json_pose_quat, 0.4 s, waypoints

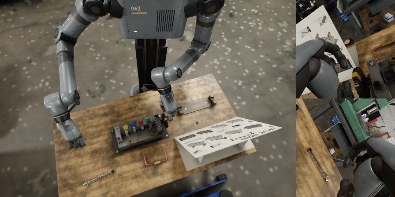R 555 -362 994, 39 -12 -91, 73 64 23, 11, tips 17 27 107, 26 66 109, 6 44 75, -13 40 66. L 407 69 975, 13 -2 -99, -85 -52 -11, 13, tips 17 -26 107, 26 -67 109, 6 -44 75, -13 -40 66. Base. Camera 720 -25 1819, -43 0 -90, 1 100 0
{"right": {"position": [0.555, -0.362, 0.994], "rotation": [0.207, 0.423, 0.881, 0.033], "gripper": 0.011, "thumb": [0.017, 0.027, 0.107], "index": [0.026, 0.066, 0.109], "middle": [0.006, 0.044, 0.075], "ring": [-0.013, 0.040, 0.066]}, "left": {"position": [0.407, 0.069, 0.975], "rotation": [0.026, -0.868, 0.492, -0.062], "gripper": 0.013, "thumb": [0.017, -0.026, 0.107], "index": [0.026, -0.067, 0.109], "middle": [0.006, -0.044, 0.075], "ring": [-0.013, -0.040, 0.066]}, "base": [0.000, 0.000, 0.000]}

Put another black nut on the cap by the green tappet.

{"right": {"gripper": 0.012, "thumb": [0.017, 0.026, 0.107], "index": [0.025, 0.066, 0.109]}, "left": {"position": [0.408, 0.153, 0.963], "rotation": [0.011, -0.952, 0.282, -0.121], "gripper": 0.012}}
